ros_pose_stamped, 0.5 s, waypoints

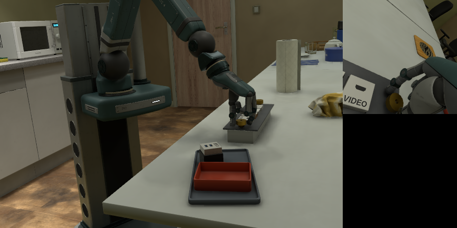R 583 103 58, 0 0 -100, 99 16 0, 6, tips -2 31 125, 32 60 126, 7 44 70. Base. Camera 1216 -565 318, -80 55 -24, 58 81 -8
pose: {position: {x: 0.5829, y: 0.1029, z: 0.0584}, orientation: {x: -0.648, y: -0.762, z: 0.000, w: 0.002}}
gripper: {position: 0.0057}
thumb: {thumb_x: -0.0021, thumb_y: 0.0313, thumb_z: 0.1249}
index: {index_x: 0.0323, index_y: 0.0603, index_z: 0.1260}
middle: {middle_x: 0.0066, middle_y: 0.0437, middle_z: 0.0703}
base: {forward: 0.0000, left: 0.0000, turn_left: 0.000}

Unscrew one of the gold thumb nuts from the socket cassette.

pose: {position: {x: 0.5832, y: 0.1036, z: 0.0586}, orientation: {x: -0.650, y: -0.760, z: 0.001, w: -0.001}}
gripper: {position: 0.0144}
thumb: {thumb_x: 0.0167, thumb_y: 0.0273, thumb_z: 0.1243}
index: {index_x: 0.0145, index_y: 0.0656, index_z: 0.1251}
middle: {middle_x: 0.0065, middle_y: 0.0438, middle_z: 0.0694}
